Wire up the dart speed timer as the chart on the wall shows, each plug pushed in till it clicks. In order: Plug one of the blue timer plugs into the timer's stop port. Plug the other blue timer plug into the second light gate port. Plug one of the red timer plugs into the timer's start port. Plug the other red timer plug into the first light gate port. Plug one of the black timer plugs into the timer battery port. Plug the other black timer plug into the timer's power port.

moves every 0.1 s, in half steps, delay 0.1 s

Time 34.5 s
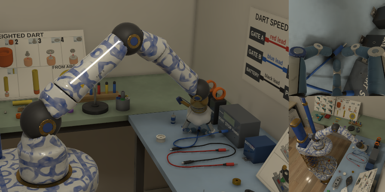C522 R554684615512584553594473522024t500480633i517510632m483510632e488582554

R500506500
Rt500503500i498499500m502498500
R500506500500500500500t500505500i496498500m504497500
hold
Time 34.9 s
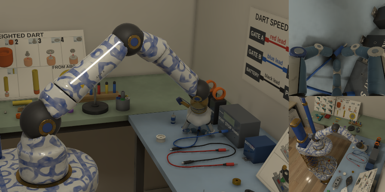C522 R554684615512584553594473522019t500483632i515509632m484509633e488582554

Rt500504500i496497500m504498500
Rt500504500i496497500m504498500
Ri496497500m504497500
Rt500504501i496498500m504497500
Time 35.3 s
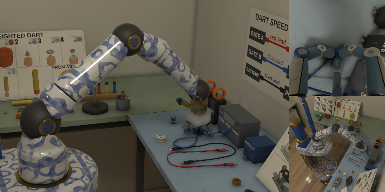C522 R554685615512584553594473522009t500488632i511506632m489507633e488582554

Rt500499501i501500500m504497500
Rt500501499i498499498m502499498
Rt500503497i495497496m505497496
R500500500
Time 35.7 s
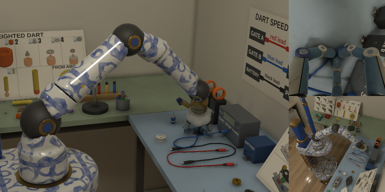C522 R554685615512584553594473522007t500488632i510506631m491506633e488582554

R500494500t500504498i496498499
R500486500
R500476500m505496496
R500472500t500504497i498499499m506495495
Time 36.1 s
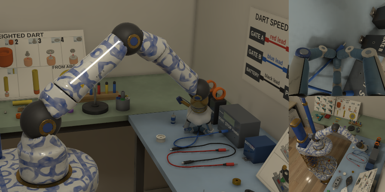C522 R554682615512584553594473522004t500489632i507504631m491506632e487581554

R500466500t500505497i497498499e491484492
R500466500i495497497m507495495
R500476500
hold
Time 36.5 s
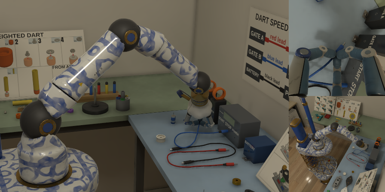C522 R554676615512584553594473521003t500489632i506504630m491506633e485578553

R500498500
Rt500506497i496498498m508495495
R500500500500502500500
R496498508503516500500
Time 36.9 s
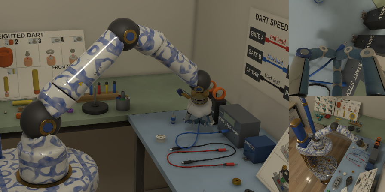C522 R554676615513584553594473521001t500490633i505503630m492506633e485578553

R495494519506532498500
R495498529509550495500t500507496i495497497m509494493
R499506534511564494500e458488538
R500510533511570494500t500508495i493496496m510493492e446496557
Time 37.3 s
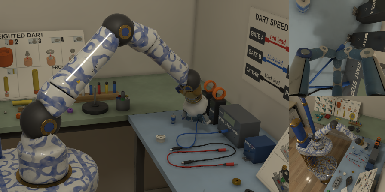C522 R554676620531580550595470488001t500490633i505503630m492506633e478575557

R501508530509570493500t500508494i492495495m511492491e434506574
R500508523507560492500t500509494i492495494m512492490e420522593
R498504517505538494500e417534595
R499496511504518495500e443524560
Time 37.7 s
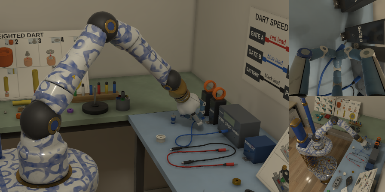C522 R555678624552577538581469451001t500490633i505503630m492506634e464579575

hold
Rt500508495i493496496m510493492
Rt500507495i494497497m509493493
hold
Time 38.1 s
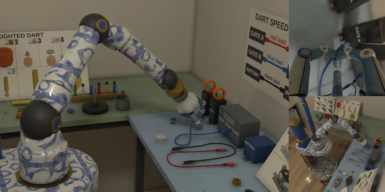C522 R555677625554576537580468449001t500491634i505503631m492506634e461580577

hold
R500498503500502497500e507494492
Re508494491
hold
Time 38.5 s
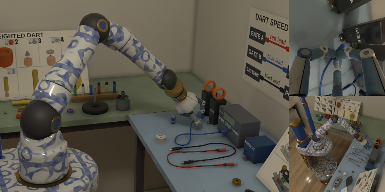C522 R555677625556575536579467448001t500490634i505503631m492506634e462579576

hold
R504510505502508499500e546490459
R503504508503516498500e576480428
R505492509503520498500i494496496m510493492e547488450
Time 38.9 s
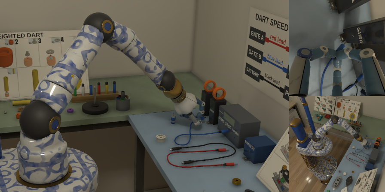C522 R556678626559574534575466443001t500490634i505503631m492506634e470577569

R496494508502518499500e508502494
R495502514502516496500
R500502510502518496500
R501502512502520496500
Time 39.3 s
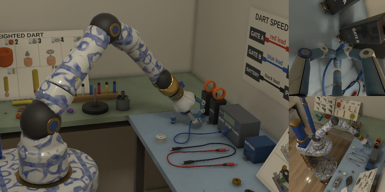C522 R556677628564572527567466434001t500490634i505503631m492506634e470578570

R501502514502520496500
R502504516502524496500
R500504513502520496500
hold
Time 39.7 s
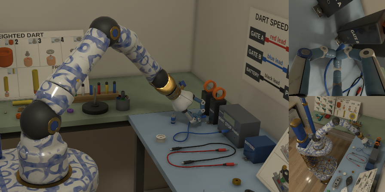C522 R556678631569570518555465424001t500490634i505503631m492506634e469582574

hold
R500498500
hold
R502498503500502500500
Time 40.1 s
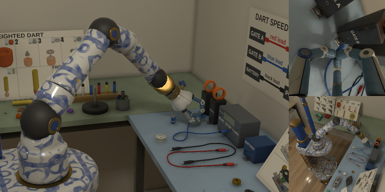C522 R556678631570570517554465423001t500490634i505503631m492506634e469582575

R506496505500504500500
R508496507500504500500
R508498504
R507500502
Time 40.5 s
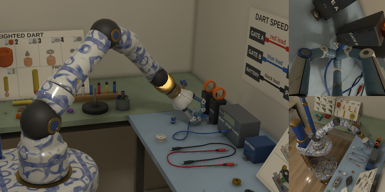C522 R558678632570570515552465422001t500490634i505503631m492506634e470583575

R508502501
R507502499
R507504499
R507502499500500497500
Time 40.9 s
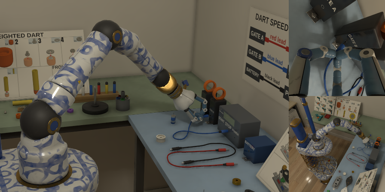C522 R559678632570570515552465422001t500490634i505503631m492506634e471584575

R510498503502500493500
R510502503503500490500e475512527
R514502502503500488500t500508494i493496495m511493491e451522548
R518496506503500488500t500509493i492496494m512492490e450526549
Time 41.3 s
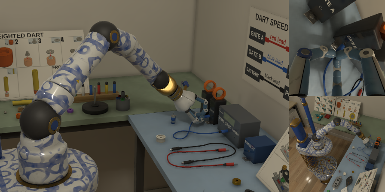C522 R561679632574565517550463422001t500490634i505503631m492506634e466587580

R519492508t500510493i491495493m513492489e474520528
R522494506i492495494e496514511
R522498503m514492490e505512504
R521500504e507510502
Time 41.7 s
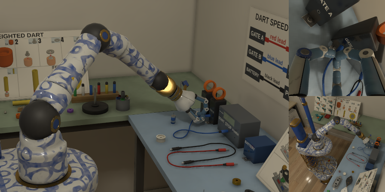C522 R561678633576563517549462422001t500490633i504502630m490505633e462589584

R521500504
R517500502t500509495i495497497m512493493
R511500501t500506497i498499500m508496496
R507500499e495506506
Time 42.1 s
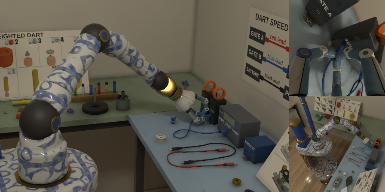C522 R562678633576563517549462422001t500490633i504502630m490505633e461589584

R504500499501500502500e495502504
R504502499i497498498m509495494e501502502
Rt500507496m510495494e504502499
Ri496497496m511494493
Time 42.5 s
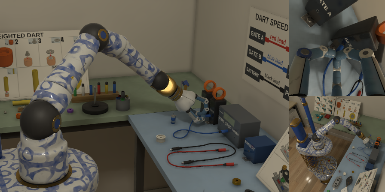C522 R561678633575564517549463421001t500490633i504503631m490505634e460589585

R504500499t500508495i495497496
Ri494496496m512493492
Rt500509494i494496495m513493491
R506500501e501504502
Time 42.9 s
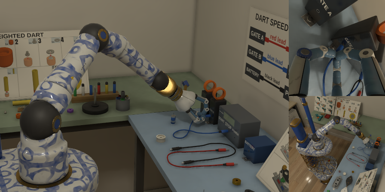C522 R561678632575564517549463421001t500490633i504503631m491506634e460589585

R510500500t500510494i492495494m514492490e502506503
R513500500e507506502
R517500502e511508501
R521500504e513510500
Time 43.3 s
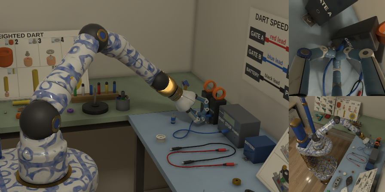C522 R562678633575564517550463422001t500490633i504502631m490505634e460590585

R524500504e513512500
R526500505e516512501
R521502504e513510500
Rt500508496i496497497m511494493e513508500
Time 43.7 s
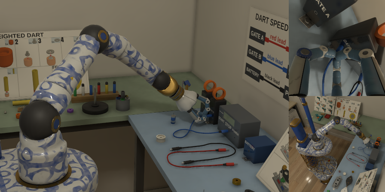C522 R563678633575564517550463422001t500490633i503503630m490506634e461591586

R517500502t500505497i499499499m508495495
R511500501e501506504
R507502499e493508508
R502502499e491506507
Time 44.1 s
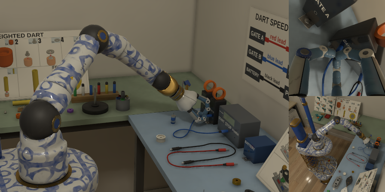C522 R563678633575564517550463422002t500489633i504503631m490505634e459591586

R500500497e492504506
Rt500507497i497498498m509495495e495502504
Rt500507496i496497497m510494494
hold
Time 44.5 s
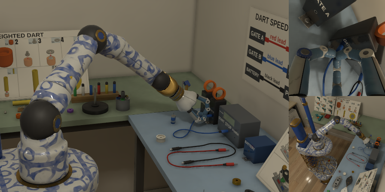C522 R563678632575564517550463421001t500490633i504503631m491506634e458591587

Rt500508495i495497496m511493492
R503500500t500506496i496498497m509494493
Rt500500497i503501499m502498495
R502498499t500493499i510506501m495502498e498502501
R499494498t500490500i513507502m492504499e494498502
R487486493498500501500t500491500m491505500e483488501
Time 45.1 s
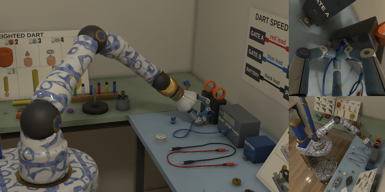C522 R563678632575564517549463421009t500486632i509506631m489506632e458591587

R476476483t500496500m495503500e472476497
R470470458498502504500m498501500e466458483
R467466425497504510500e478436462
R474472401495506514500e499424440
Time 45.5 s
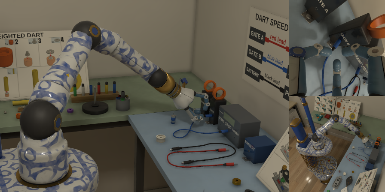C522 R558673626574565516550463422024t500480632i517510633m483510632e451583584

R485486387496506518500
R500500383494508522500
R509510381494508522500
R517516385494506522500
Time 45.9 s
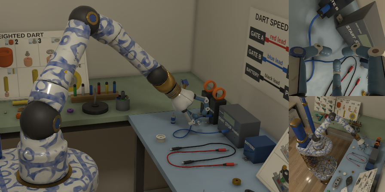C522 R555670604566574511551467420024t500480632i517510633m483510632e459570568

R524522388496506521500
R532524399496506518500
R533524421497504512500
R529520447499502508500
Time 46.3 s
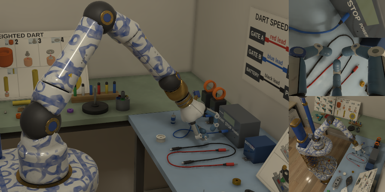C522 R560675582556582507551471419024t500480632i517510633m483510632e472567553

R524518466
R515512481
R508506494
R502500499
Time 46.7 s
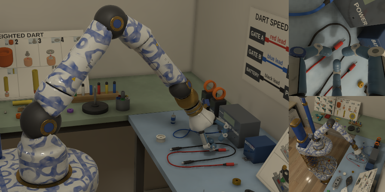C522 R564678575554584506552473419024t500480632i517510633m483510632e476569550

hold
hold
R507510502498502501500
R515520503498504501500
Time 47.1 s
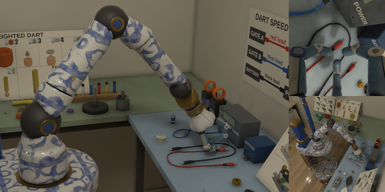C522 R565679576554584506551473419024t500480632i517510633m483510632e477569550

R515524503
R510520503502502499500
R503514500
R500510500
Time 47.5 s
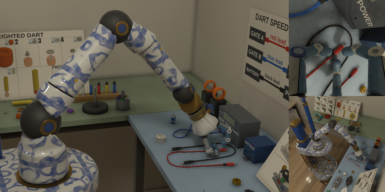C522 R567684576554584505550473418024t500480632i517510633m483510632e479573553

R500504500
hold
hold
R500500500t500505500i496498500m504498500
hold
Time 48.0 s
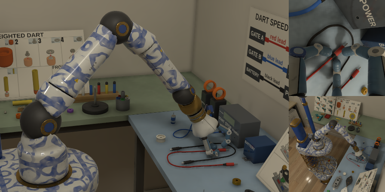C522 R567684576554584505550473418022t500481632i517510633m483510632e479573553

Rt500505500i496498500m504498500
Rt500504500i496497500m504498500
Rt500504500i496497500m504498500
Rt500504500i496497500m504498500
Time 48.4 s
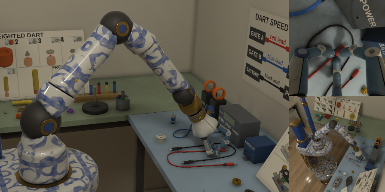C522 R567684576554584505550473418010t500488632i512506633m488507632e479573553

Rt500504500i495498500m504497500
Rt500499500i495498500m500499500
Rt500500499i499500499m501499499
Rt500504497i497498497m505497496
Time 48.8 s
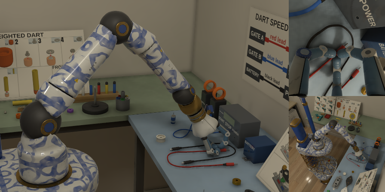C522 R567684576554584505550473418006t500489633i508505633m489506633e479573553

R500496500i496498496
R500488500i496498497m506496496
R500480500t500504498i497498498m506494495
R500474500i499499499m504494496
